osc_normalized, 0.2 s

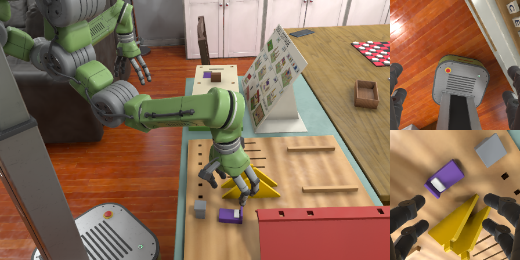R 212 -559 98, 16 0 -99, -2 100 0, 73, tips 19 -45 147, 18 44 147, -18 45 147, -18 -45 147. L 400 123 128, 0 0 -100, 17 -98 0, 126, tips 18 74 147, 18 -74 147, -18 -74 147, -18 74 147. Base. Camera -244 -920 679, 56 60 -57, 71 -70 -4

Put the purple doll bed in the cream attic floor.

[-0.021, 0.008, -0.001, 0.004, 0.056, -0.318, -0.16, 0.000, 0.000, 0.000, 0.000, 0.000, 0.000, 0.000, 0.000, 0.000, 0.000, 0.000, 0.000, 0.000, 0.000, 0.000, 0.000, 0.000, 0.000, -1.00, 0.000, 0.000, 0.000, 0.000, 0.000, 0.000, 0.000, 0.000, 0.000, 0.000, 0.000, 0.000, 0.000, 0.000, 0.000]
